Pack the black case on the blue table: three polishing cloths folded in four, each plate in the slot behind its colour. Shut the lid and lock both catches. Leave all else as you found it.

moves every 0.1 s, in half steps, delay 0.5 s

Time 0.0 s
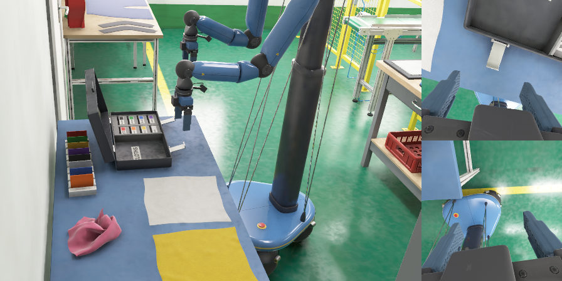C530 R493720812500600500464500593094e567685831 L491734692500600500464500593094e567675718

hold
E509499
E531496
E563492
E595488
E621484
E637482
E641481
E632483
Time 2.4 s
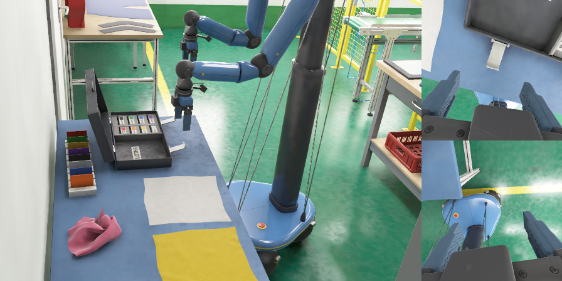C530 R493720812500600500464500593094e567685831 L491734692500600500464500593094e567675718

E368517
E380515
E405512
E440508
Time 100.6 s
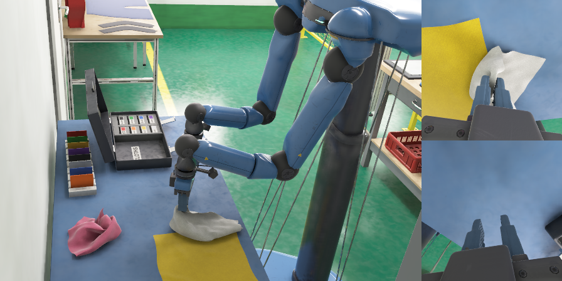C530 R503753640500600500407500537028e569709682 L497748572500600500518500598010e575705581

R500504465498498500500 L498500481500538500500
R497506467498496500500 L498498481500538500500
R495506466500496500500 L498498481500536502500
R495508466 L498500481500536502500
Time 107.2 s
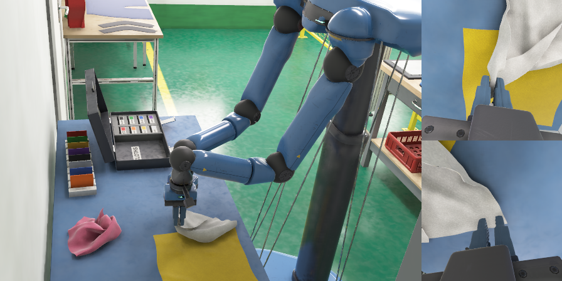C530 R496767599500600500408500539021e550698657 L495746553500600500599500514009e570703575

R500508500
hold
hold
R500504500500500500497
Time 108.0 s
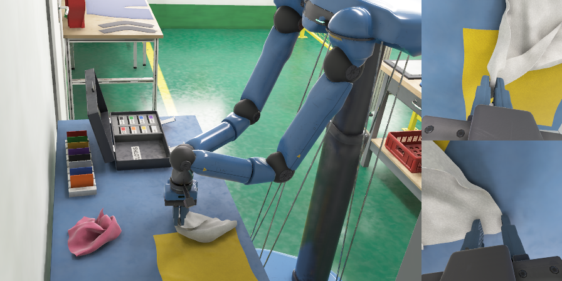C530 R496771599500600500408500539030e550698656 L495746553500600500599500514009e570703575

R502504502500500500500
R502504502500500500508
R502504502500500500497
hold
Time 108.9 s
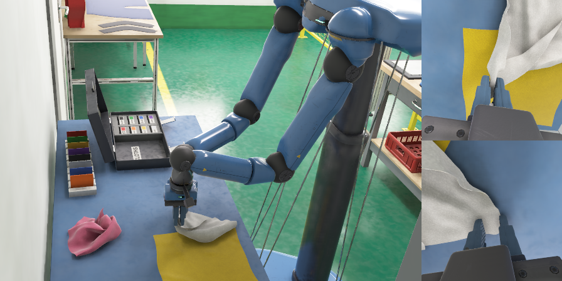C530 R496771599500600500408500539024e550698656 L495746553500600500599500514009e570703575

R502504500502500498497
hold
R500504502500500500497
hold
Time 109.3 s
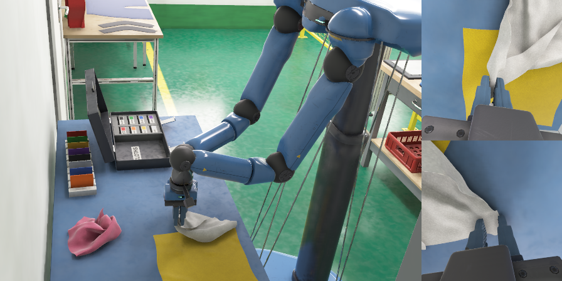C530 R496771599500600500408500539018e550698656 L495746553500600500599500514009e570703575

R502504502500500500497
hold
R502504502500500500497
hold
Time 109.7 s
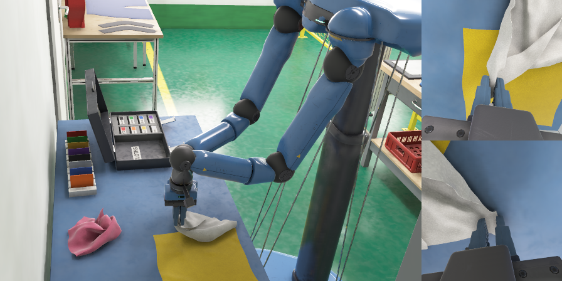C530 R496771599500600501408500539013e549697655 L495746553500600500599500514009e570703575

R502504502500500500497
hold
hold
hold
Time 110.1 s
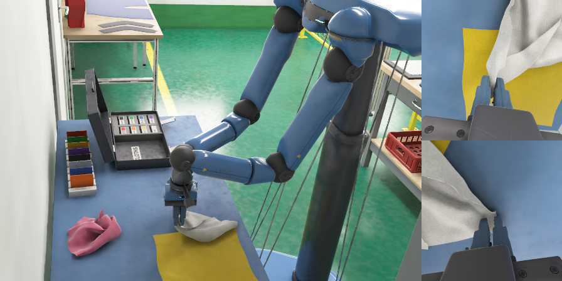C530 R495771599500600500408500539004e549698656 L495746553500600500599500514009e570703575

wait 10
R502496502507500497530
R502486502512500494500
R500478500
R500478500
R502486500
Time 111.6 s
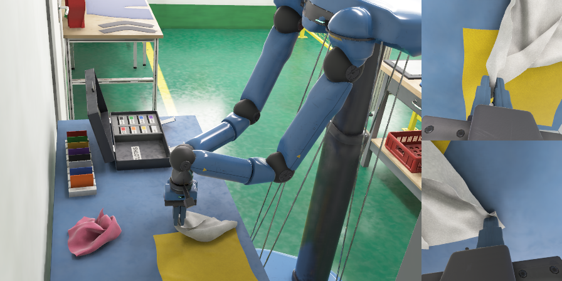C530 R495771599499600500408500539000e550698656 L495746553500600500599500514009e570703575

hold
hold
hold
R503510503
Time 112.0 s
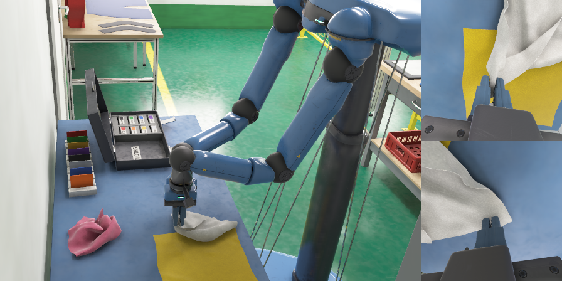C530 R496767599502600505408500539016e548696654 L494746553500600500599500514009e570703575

R507518506
R507518506
R503514503
R502512502
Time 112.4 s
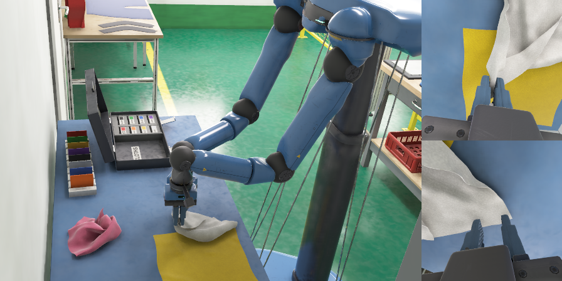C530 R496767599502600505408500539030e548696654 L495746553500600500599500514009e570703575

R498508500
hold
hold
R500504500500500500497
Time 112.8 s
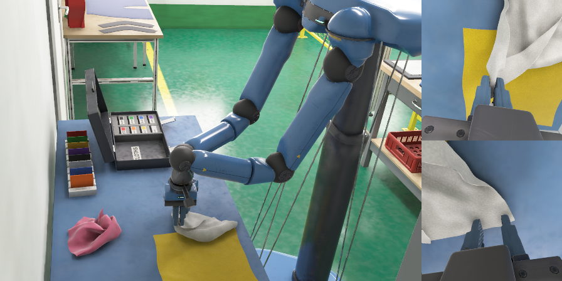C530 R497771600502600505408500539030e549697655 L495746553500600500599500514009e570703575

hold
hold
R502504502502500498508
R502504502502500498497
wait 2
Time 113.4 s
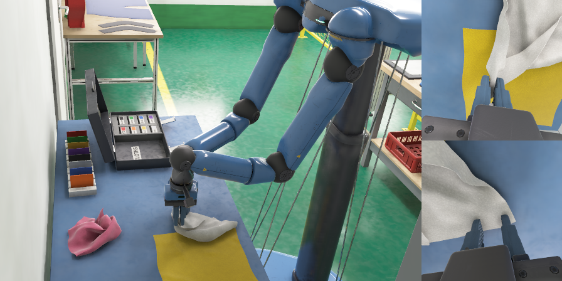C530 R497771600502600505408500539030e549697654 L495746553500600500599500514009e570703575

R502504502500500500508
R502504502500500500497
hold
hold
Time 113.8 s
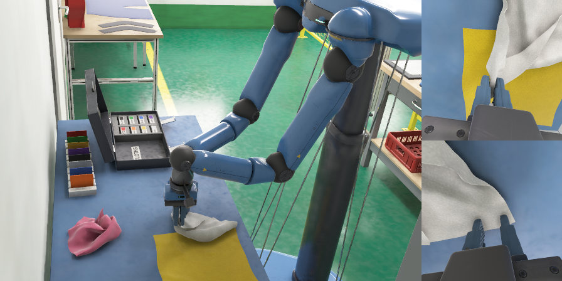C530 R497771600502600505408500539027e549696654 L495746553500600500599500514009e570703575

hold
R502504502500500500497
hold
R500504502502500498497
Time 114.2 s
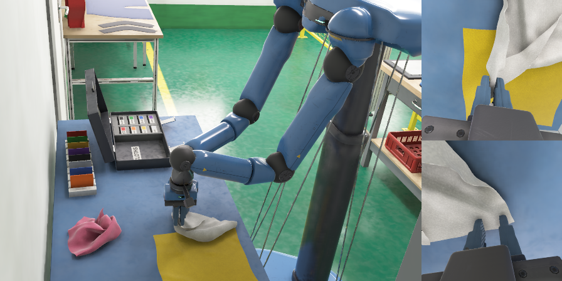C530 R497771600502600505408500539024e549697654 L495746553500600500599500514009e570703575

hold
R502504500500500500497
hold
R502504502500500500497
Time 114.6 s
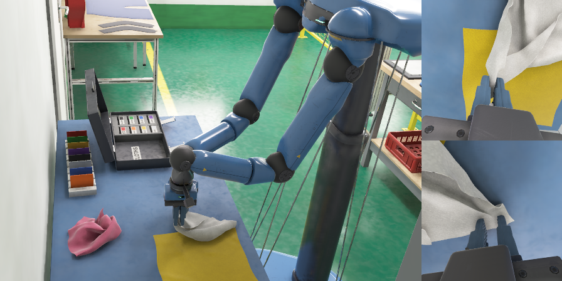C530 R497771600501600505408500539019e549697655 L495746553500600500599500514009e570703575

hold
R502504502500500498497
hold
R502504500502500500497
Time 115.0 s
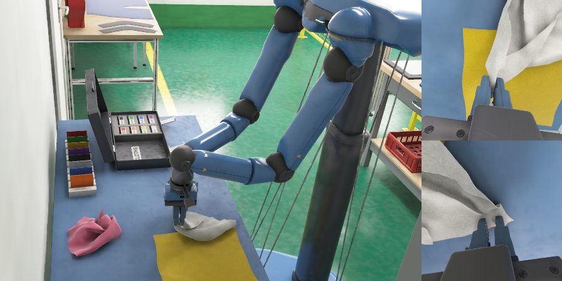C530 R497771600502600505408500539014e549697654 L495746553500600500599500514009e570703575

hold
hold
R500504502500500498500
hold
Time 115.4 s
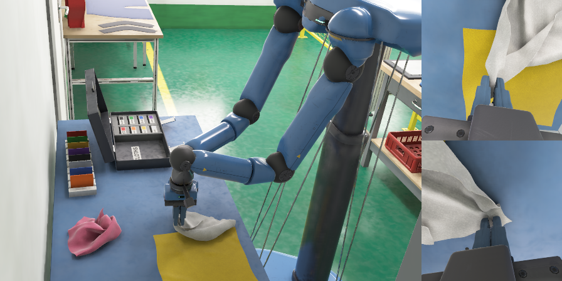C530 R497771600502600505408500539006e549697655 L495746553500600500599500514009e570703575

hold
hold
hold
hold
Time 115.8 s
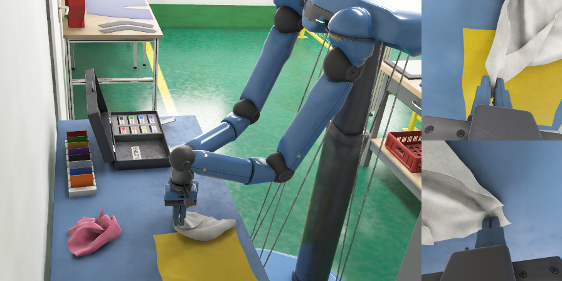C530 R497771600501600505408499539002e549697654 L495746553500600500599500514009e570703575

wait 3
L500500500500500500504
R502502502
hold
R500498502
R499474506
R498448510 L500498500
R499446514501494506500 L500490502499504506500
R498454516502488511500 L498482502500506510500
R498454516501486513500 L498478502499506512500
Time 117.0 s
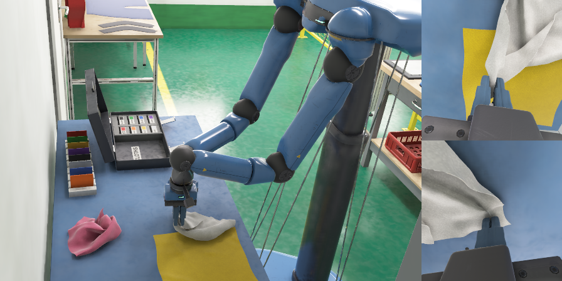C530 R497771600502600505408500539002e549697654 L495746553500600500599500514010e570703575

R498452518501484513500 L498478502499508514500
R497452520501484513500 L496478501499508514500
R496450518501484515500 L494476501499506514500
R496452518501484515500 L495478503501508515500
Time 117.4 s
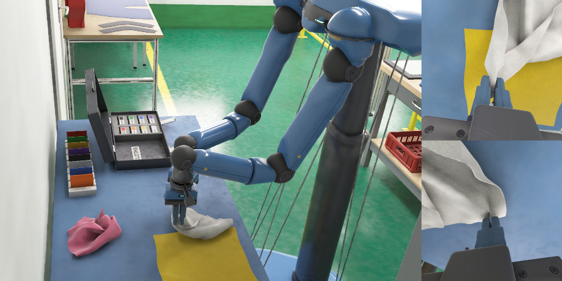C530 R496761602499600505407497536002e551699657 L494745553497600500599503512010e571703575

R496452518501484513500 L497478503501508515500
R496450518503484513500 L496476501499508514500
R496450518503484515500 L496476501499508512500
R496452518501484515500 L498478502499506512500
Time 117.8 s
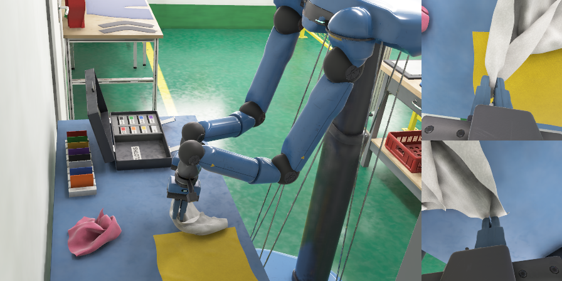C530 R495750606488599505404487525002e556702661 L493740553486599499599514507010e575705575

R496454518501484513500 L496478501499506514500
R490462518501488513500 L492476506499502512500
R481468518501492513500 L491472514501496513500
R472462522501494515500 L489462520501492515500
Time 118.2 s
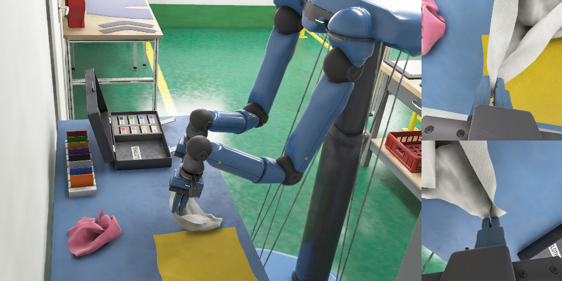C530 R495739610477597504404477512002e559704665 L492735554476597500597524500010e578706576

R465454529500492518500 L486454526500492518500
R462452532499490520500 L484452527499490520500
R464452533499490520500 L484450527499490520500
R464450531499490520500 L483450529500490518500
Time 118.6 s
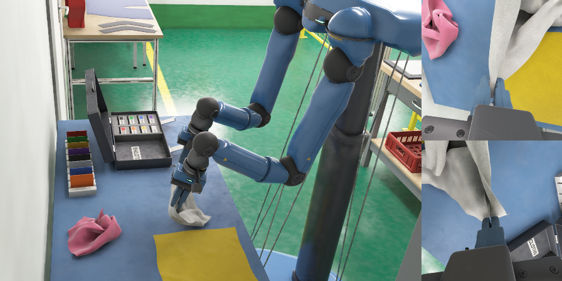C530 R493730614467594501406467502002e562705668 L491729555466594501594534498010e580707576

R462450530499490520500 L484452527498490518500
R462450530499490520500 L484452527497490520500
R462452532497492520500 L483452529497490520500
R459458534498492516500 L480456532498492516500
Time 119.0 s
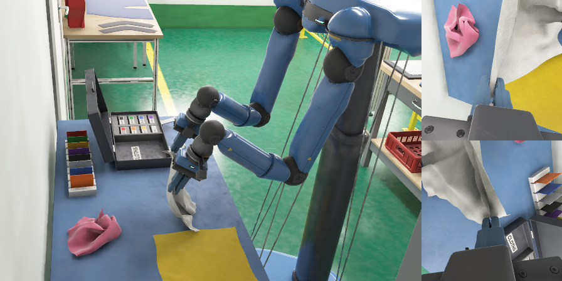C530 R484718621452588497412452495002e562706671 L487718561452587497587548505010e583707579

R457462535499492514500 L475462535499492514500
R455464537497492514500 L474464535497492514500
R457466537497492512500 L476468533497492512500
R464472531500494510500 L481472529498492510500
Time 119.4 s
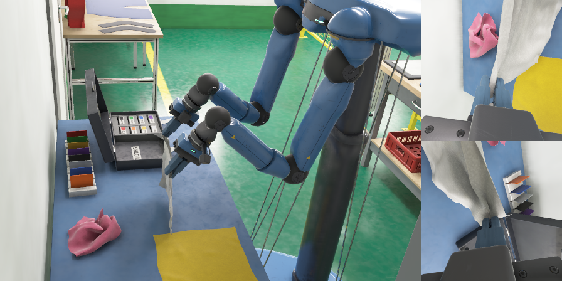C530 R477709627441581493420441490002e562707673 L484709567441580492580559510010e583708581

R474478523500496508500 L485480521498494508500
R487488511 L494490509
R497496503500500502500 L500496500
hold
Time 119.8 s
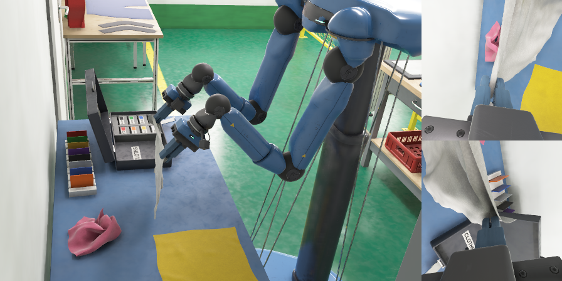C530 R467700635434574487427433486002e559706675 L479700575433573487572568514010e581707583

R500500500
hold
R500500502500500500500
hold
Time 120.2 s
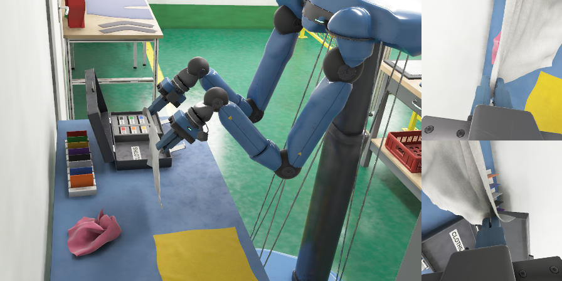C530 R462696639431571485431429484002e557706677 L476696579430570484568571516010e578706585

hold
hold
hold
hold
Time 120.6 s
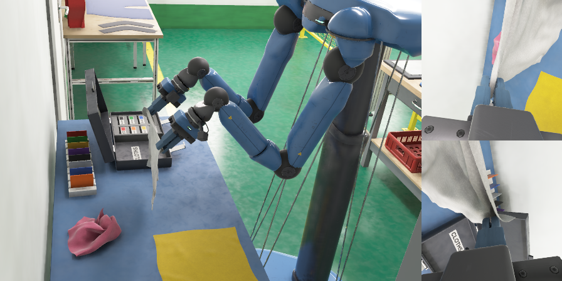C530 R462696639431571485431429484002e557706677 L476696579430570484568571516010e578706585

hold
hold
hold
hold
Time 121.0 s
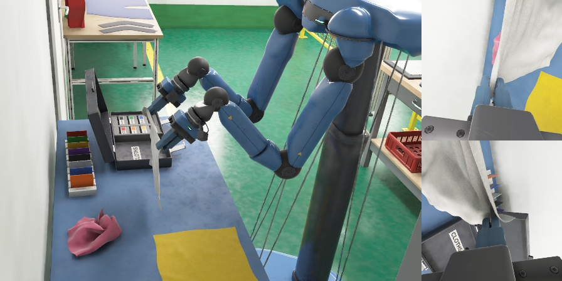C530 R462696639431571484431429484002e557706677 L476696579430570484568571516010e578706585

hold
hold
hold
hold
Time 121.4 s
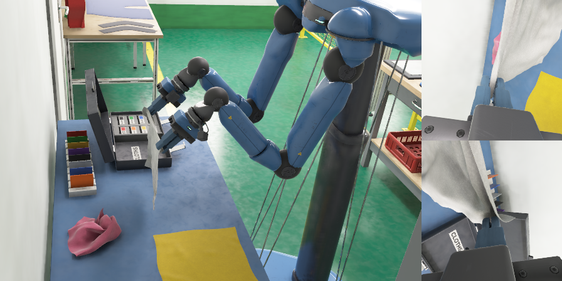C530 R462696639431571484431429484002e557706677 L476696579430570484568571516010e578706585

hold
hold
hold
hold
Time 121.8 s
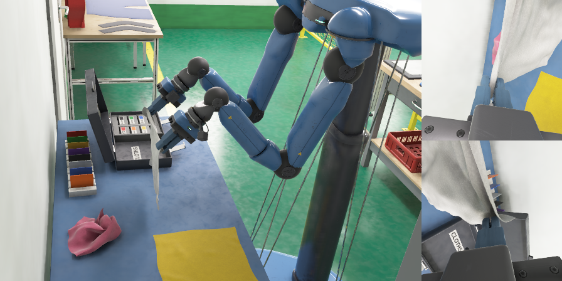C530 R462696639431571484431429484002e557706677 L476696579430570484568571516010e578706585

hold
hold
hold
hold
